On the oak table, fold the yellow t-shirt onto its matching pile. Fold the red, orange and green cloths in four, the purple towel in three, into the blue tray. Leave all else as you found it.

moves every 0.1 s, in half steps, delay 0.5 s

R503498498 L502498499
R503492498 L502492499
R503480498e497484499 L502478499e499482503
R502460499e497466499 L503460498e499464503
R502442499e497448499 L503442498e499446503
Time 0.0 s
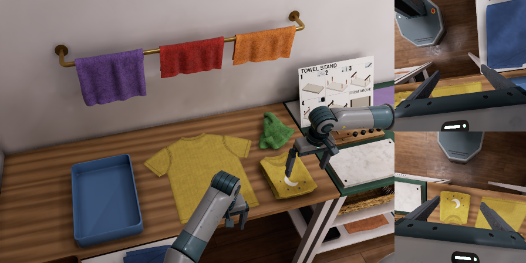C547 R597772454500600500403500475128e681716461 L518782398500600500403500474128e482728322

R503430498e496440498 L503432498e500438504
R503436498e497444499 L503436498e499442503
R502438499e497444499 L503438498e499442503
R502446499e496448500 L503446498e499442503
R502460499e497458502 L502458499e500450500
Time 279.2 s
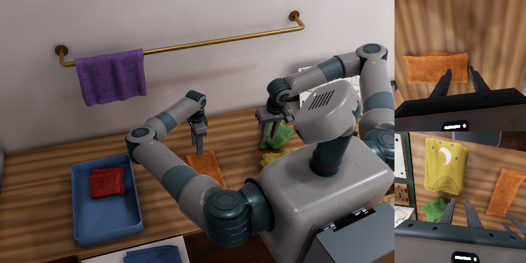C547 R571777501499600505403500475030e651691513 L498806510502600493470507595054e454722441

hold
hold
R497498495 L498498497
hold
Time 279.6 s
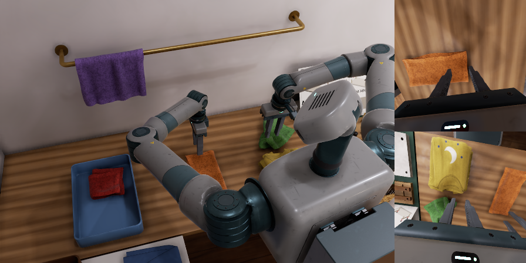C547 R574776503498600505403500475030e657691512 L498806510502600493475507596054e454722442

hold
L498498497
hold
hold
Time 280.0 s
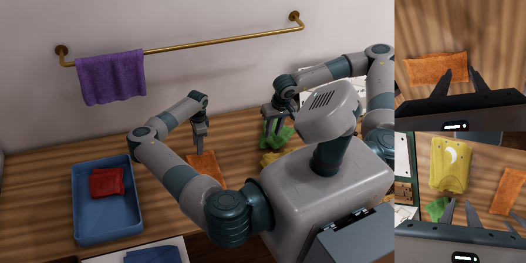C547 R574776503498600505403500475030e657691512 L498806510501600493475507596054e455722442

L499514498500500500497
L500532500
L500546500499500498500
L499550503
L499550503497500499500
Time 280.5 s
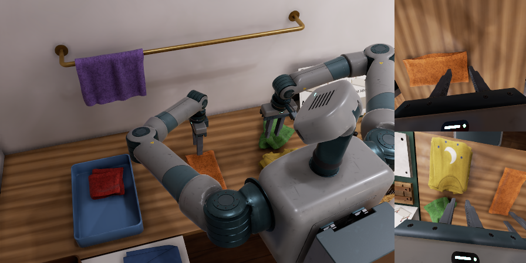C547 R574776503498600505403500475030e657691512 L498806510502600493475507596054e454722442

L501548502
L500534500
hold
R498498497
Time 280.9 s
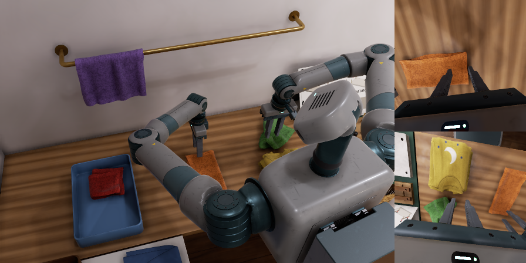C547 R574776503498600505403500475030e657691512 L498811510502600493475508596051e456724442

hold
hold
hold
L499504498
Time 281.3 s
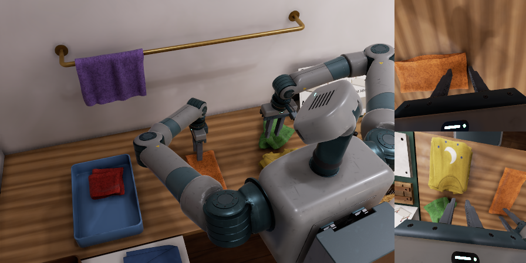C547 R574776503498600505403500475030e657691512 L498818511502600491475509596051e459729443

L499510498
L501514497
L501516497
L501516497
L499516498
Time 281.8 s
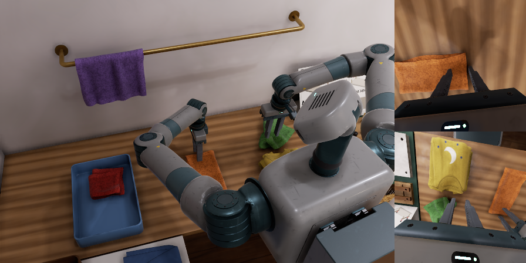C547 R574776503498600505403500475030e657691512 L498819511502600491475509596051e459729443

hold
hold
hold
L502502492499500498497
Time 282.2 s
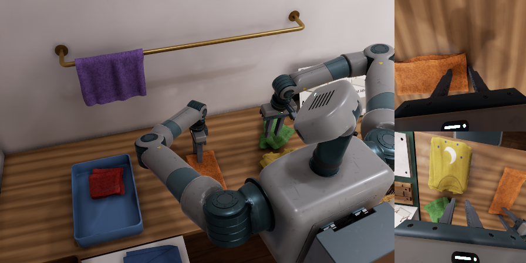C547 R574776503498600505403500475030e657691512 L498821511502600491475509596051e460730443

L503502486496500498496
L503502482494500499500
L503500479492500498497
L503500479492500498500
L503500479492500498497
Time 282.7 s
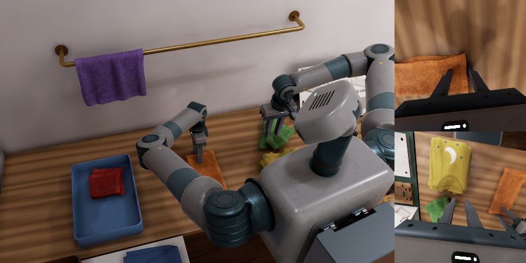C547 R574776503498600505403500475030e657691512 L498823511502600491475509596052e461731443

hold
L501502487497500499497
hold
L500502493499500498497
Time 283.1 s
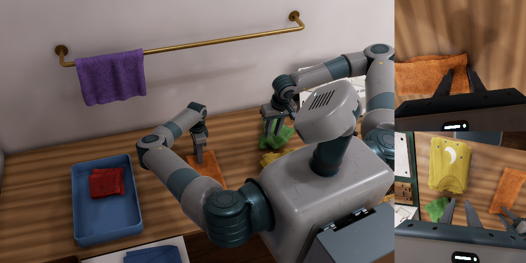C547 R574776503498600505403500475030e657691512 L498823509503599489475512596044e461732442

hold
L500502496500500500497
Le507498507
L500502496500500500497
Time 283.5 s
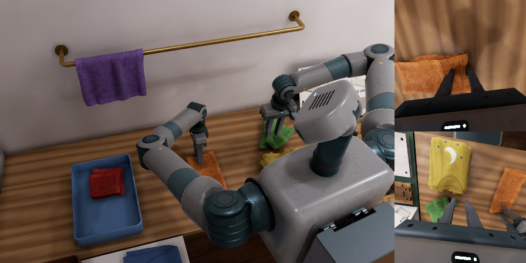C547 R574776503498600505403500475030e657691512 L499823507504599485475515596039e461732443

hold
L499500498500500500497
L499500498500500500494
L500500496500500500494
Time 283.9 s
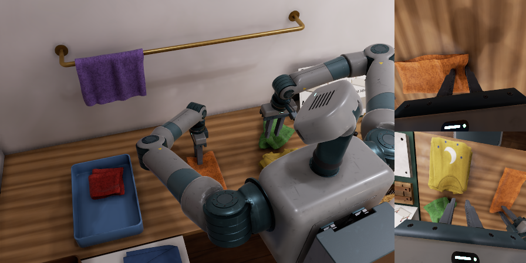C547 R574776503498600505403500475030e657691512 L499823507504599485475515596033e461732442

L500498493500500500494
L500498493500500500494
L500500496500500500494
L498500497501500502495
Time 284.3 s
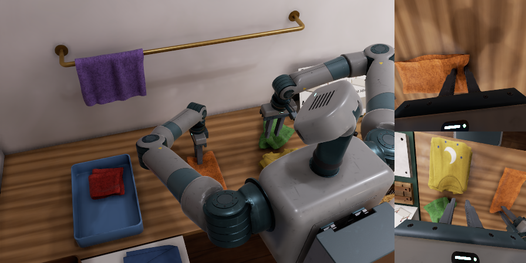C547 R574776503498600505403500475030e657691512 L499823506504599485475516596027e461731443

L499500498503500501496
hold
L499500498502500499497
L498496497500500500500
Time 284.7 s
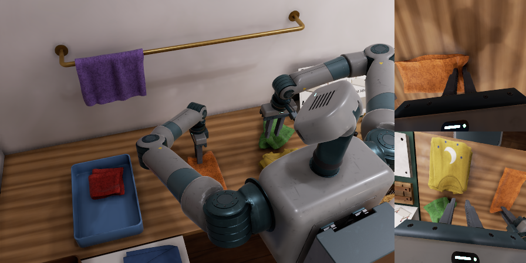C547 R574776503498600505403500475030e657691512 L499823506504599484475516595016e461731443

L500472493500500500497
L501446487
L502422485
L503412482
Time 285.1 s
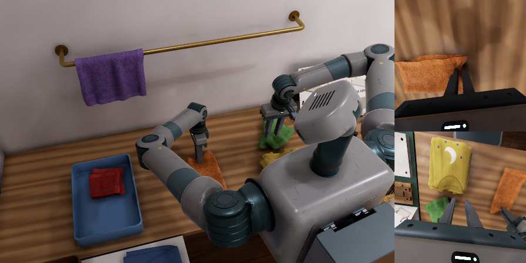C547 R574776503498600505403500475030e657691512 L499823506504599485475516596011e461731442

L506410475500500500497e469452496
L507412470
L506414465497500499500
L510414463
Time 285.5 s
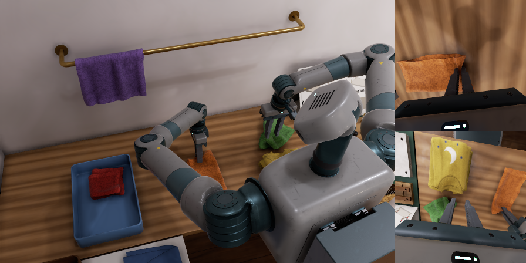C547 R574776503498600505403500475030e657691512 L499820505504599485475516596009e459730442

L509414461
L509412461497500499500
L509414461
L507414462
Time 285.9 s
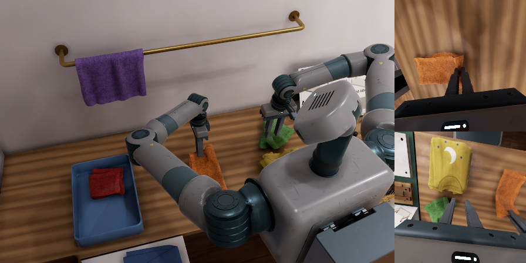C547 R574776503498600505403500475030e657691512 L500806502504599486475515596008e453723441

L506416461e476456489
L503414460500500500500e476452489
L500416460
L500416460503500501500
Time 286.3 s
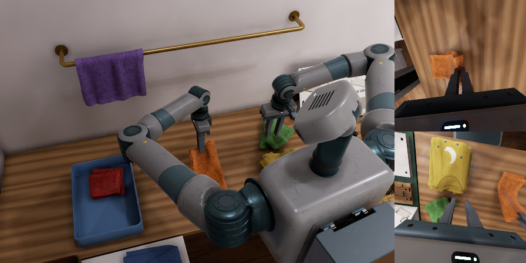C547 R573776503498600505403500475030e657691512 L502793496504599485475516596008e448716439

L499416458
L499416458
L495418458503500501500
L486422459506500501500
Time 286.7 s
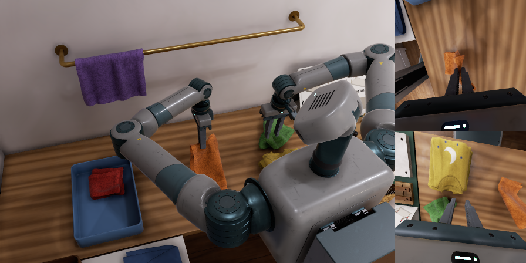C547 R574776503498600505403500475030e657691512 L503779491504599485475516595008e444709437

L473426458507500503500
L462430458508500502500
L454434458511500502500
L453438459511500502500e461460449
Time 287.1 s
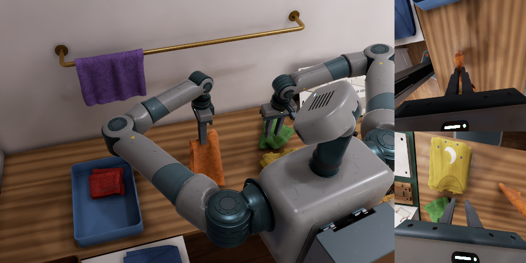C547 R573776503498600505403500475030e657691512 L503766485504599486475514596008e440702434

L466454469
L481472481
hold
hold
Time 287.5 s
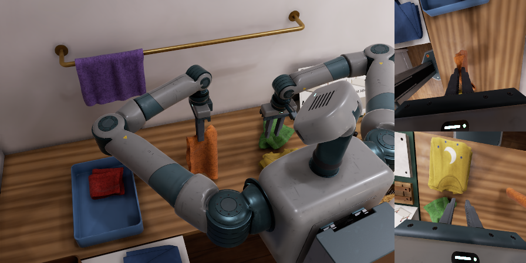C547 R574776503498600505403500475030e657691512 L499754479502599490475510596008e435696429

hold
hold
hold
hold
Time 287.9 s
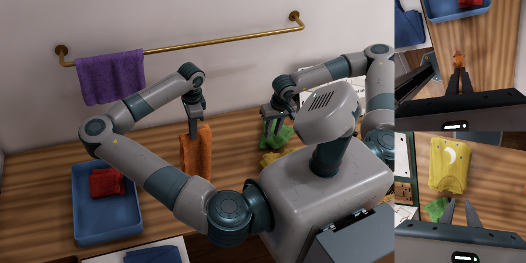C547 R573776502498600505403500475030e657691512 L494747474501600495475505597008e429690422

hold
hold
hold
hold
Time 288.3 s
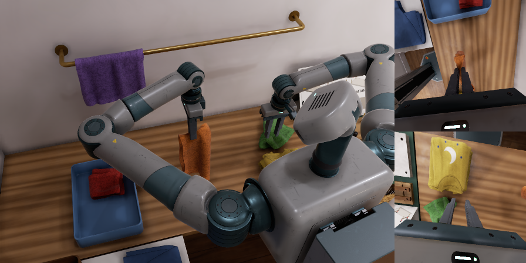C547 R573776503498600505403500475030e657691512 L493746473501600495475505597008e429690421

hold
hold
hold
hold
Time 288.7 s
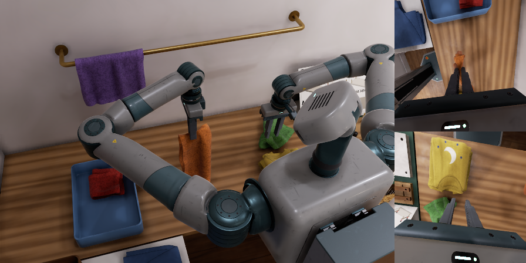C547 R573776503498600505403500475030e657691512 L493746473501600495475505597008e429690421

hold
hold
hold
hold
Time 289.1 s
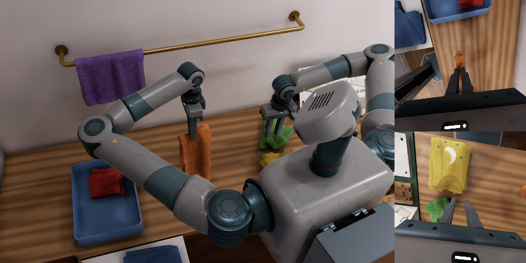C547 R573776503498600505403500475030e657691512 L493746473501600495475505597008e429690421

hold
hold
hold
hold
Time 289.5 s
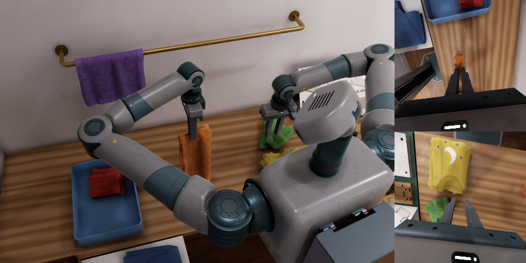C547 R573776503498600505403500475030e657691512 L493746473501600495475505597008e429690421

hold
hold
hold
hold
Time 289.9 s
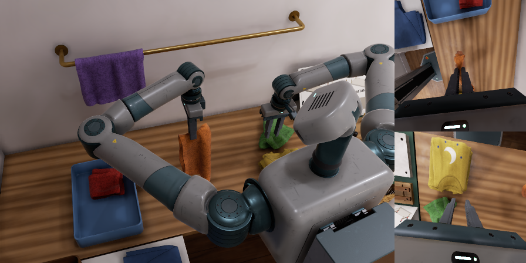C547 R573776503498600505403500475030e657691512 L493746473501600495475505597008e429690421

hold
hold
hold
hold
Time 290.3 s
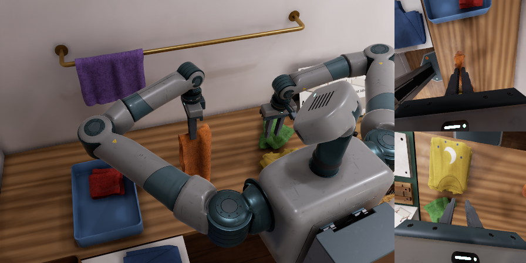C547 R573776503498600505403500475030e657691512 L493746473501600495475505597008e429690421

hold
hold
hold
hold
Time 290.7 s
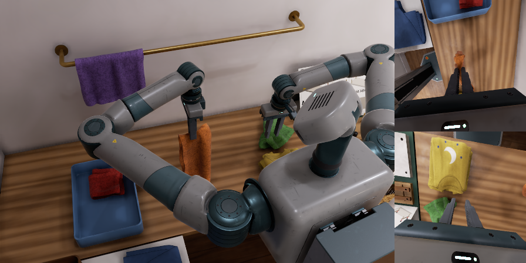C547 R573776503498600505403500475030e657691512 L493746473501600495475505597008e429690421

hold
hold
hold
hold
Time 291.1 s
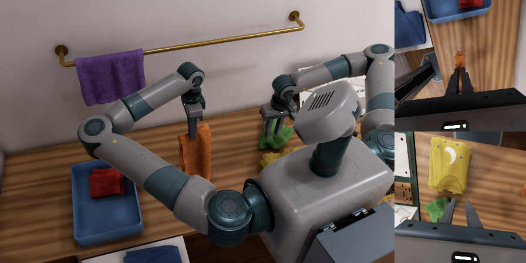C547 R573776503498600505403500475030e657691512 L493746473501600495475505597008e429690421

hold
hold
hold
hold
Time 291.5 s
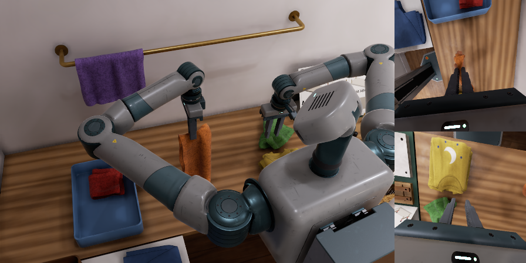C547 R573776503498600505403500475030e657691512 L493746473501600495475505597008e429690421

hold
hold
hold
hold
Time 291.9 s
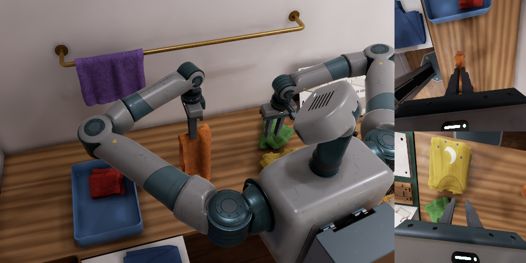C547 R573776503498600505403500475030e657691512 L493746473501600495475505597008e429690421

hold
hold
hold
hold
